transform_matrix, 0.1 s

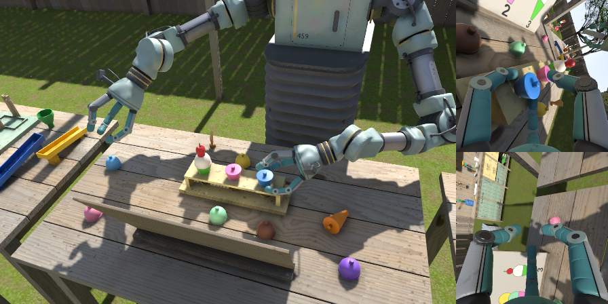R 646 -433 240, 72 -39 -57, -51 27 -82, 40, tips 0 -28 147, 24 14 147, -24 14 146. L 529 -35 88, 42 -84 -34, 15 -31 94, 58, tips 0 37 147, 33 -15 146, -33 -17 147. Base. Camera 1128 149 732, -68 -33 -66, -37 93 -8
right matrix: -0.471 -0.505 0.723 0.646 -0.882 0.270 -0.385 -0.433 -0.001 -0.819 -0.573 0.240; gripper: 0.040; thumb: 0.000 -0.028 0.147; index: 0.024 0.014 0.147; middle: -0.024 0.014 0.146
left matrix: 0.897 0.145 0.417 0.529 0.441 -0.311 -0.842 -0.035 0.007 0.939 -0.343 0.088; gripper: 0.058; thumb: 0.000 0.037 0.147; index: 0.033 -0.015 0.146; middle: -0.033 -0.017 0.147
base: 0.000 0.000 0.000

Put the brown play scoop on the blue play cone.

right matrix: -0.471 -0.506 0.722 0.647 -0.882 0.270 -0.386 -0.433 0.000 -0.819 -0.574 0.240; thumb: 0.000 -0.029 0.147
left matrix: 0.897 0.148 0.416 0.529 0.442 -0.311 -0.841 -0.035 0.005 0.939 -0.345 0.087; gripper: 0.063; thumb: 0.000 0.038 0.147; index: 0.034 -0.023 0.146; middle: -0.033 -0.019 0.147
